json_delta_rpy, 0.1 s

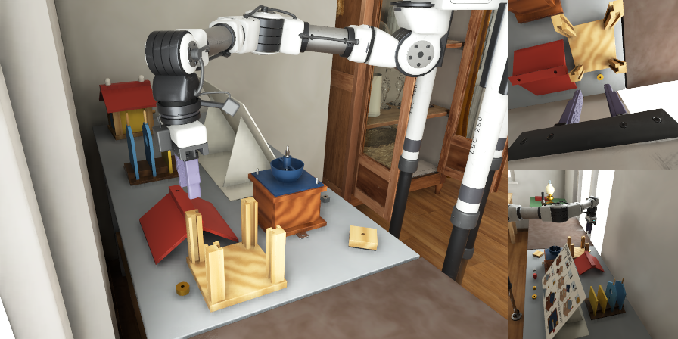R 755 312 973, -5 -1 -100, -38 93 1, 40. Base. Camera 690 932 1288, -7 -90 -42, -100 8 0

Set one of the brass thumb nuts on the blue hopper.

{"arm": {"position": {"x": 7.2, "y": 7.3, "z": -21.8}, "rotation": {"roll": -0.5, "pitch": 1.6, "yaw": -0.4}}}
